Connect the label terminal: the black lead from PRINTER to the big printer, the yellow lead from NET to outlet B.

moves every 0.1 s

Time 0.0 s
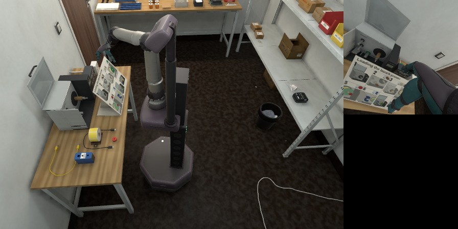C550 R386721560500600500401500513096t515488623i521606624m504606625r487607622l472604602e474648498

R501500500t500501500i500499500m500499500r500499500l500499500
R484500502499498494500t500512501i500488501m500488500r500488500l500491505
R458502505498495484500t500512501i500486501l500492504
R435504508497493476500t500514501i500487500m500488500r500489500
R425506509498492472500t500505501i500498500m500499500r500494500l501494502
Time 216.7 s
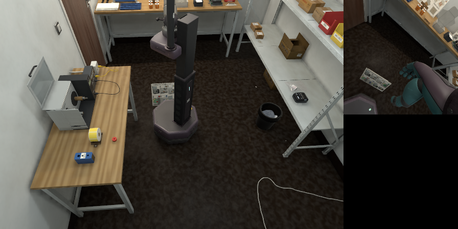C550 R488778743502597474492526596067t515506624i521588625m504588625r488589621l472590609e493636709

R500500498
R500500498
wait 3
R501501499
R501504499e501504500
R501508499e501509500
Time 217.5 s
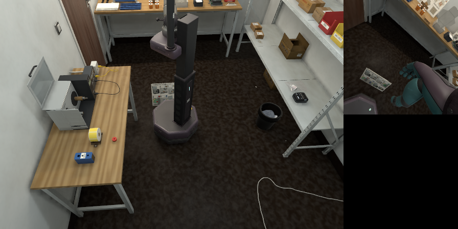C550 R488779743502597474492526596067t515506624i521588625m504588625r488589621l472590609e493637709

R500512499e500513499
R500516499e500517499
R500520499e500521499
R501524499e500525500
R501528499e500528501
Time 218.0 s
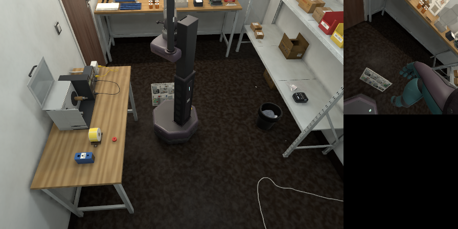C550 R488786743502597474492526596067t515506624i521588625m504588625r488589621l472590609e493644709

R501532499e499532503
R500533499e499532503
R500531499e499531502
R500529499e500529501
R500527499e500528500
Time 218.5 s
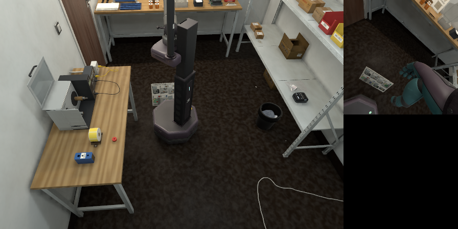C550 R488798743502597474492526596067t515506624i521588625m504588625r488589621l472590609e492657710

R501527499e500528500
R501527499e500528500
R501528499e500528500
R500528499e500529500
R500527499e500528499
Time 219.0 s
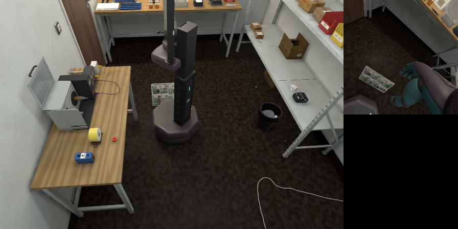C550 R488811743502597474492526596067t515506624i521588625m504588625r488589621l472590609e492669710

R500527499e500528499
R500528499e500528500
R501528499e500528500
R501528499e500529501
R501527499e500528500
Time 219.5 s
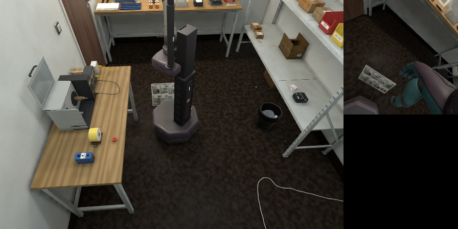C550 R488823743502597474492526596067t515506624i521588625m504588625r488589621l472590609e492681710

R500526499e500527500
R500526499e500526500
R500525499e500526500
R501525499e500526500
R501525499e500526500
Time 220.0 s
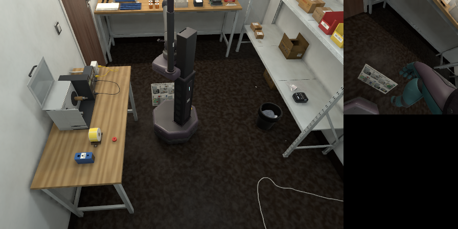C550 R488834743502597474492526596067t515506624i521588625m504588625r488589621l472590609e492692710

R501525499e500526500
R500525499e500525499
R500526499e500527500
R500525499e500526499
R500526499e500527500
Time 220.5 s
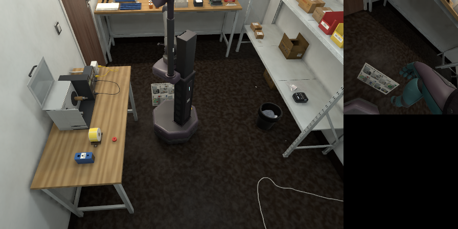C550 R488845743502597474492526596067t515506624i521588625m504588625r488589621l472590609e492702710

R500527499e500527500
R500527499e500528500
R501527499e500527500
R501525500e500526499
R501526499e500527500
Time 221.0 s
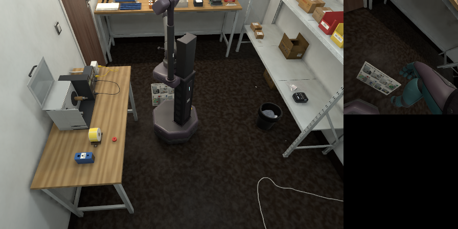C550 R488856743502597474492526596067t515506624i521588625m504588625r488589621l472590609e492714710

R500526500e500527500
R500527499e500528501
R500526499e500527500
R500526499e500527500
R500526499e500527500
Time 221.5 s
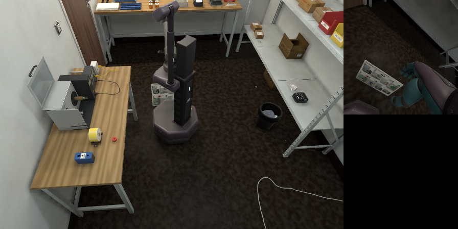C550 R488868743502597474492526596067t515506624i521588625m504588625r488589621l472590609e493725710

R500525499e500526499
R501523499e500524497
R501519499e501521496
R501514500e501516497
R500510500e500511498
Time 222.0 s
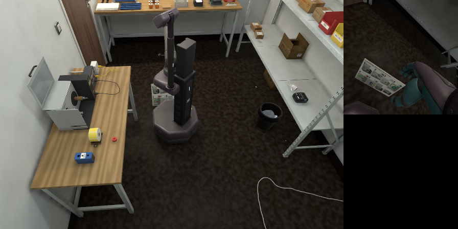C550 R488877743502597474492526596067t515506624i521588625m504588625r488589621l472590609e493734709

R500506499e500507500
hold
hold
hold
R500501500
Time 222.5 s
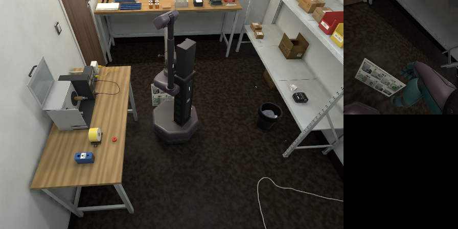C550 R488878743502597474492526596067t515506624i521588625m504588625r488589621l472590609e493736708

R500506500e500506500
R500514500e500515500
R501524499e500524501
R501530499e499530503
R501531499e499531503
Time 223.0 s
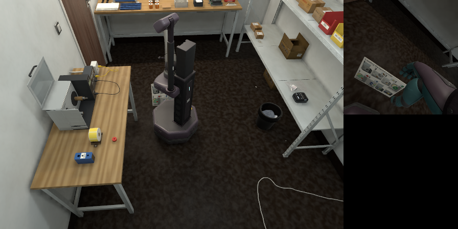C550 R488886743502597474492526596067t515506624i521588625m504588625r488589621l472590609e493742709

R500530499e499530502
R500526500e500527500
R500520500e501522496
R500511500e501513496
hold
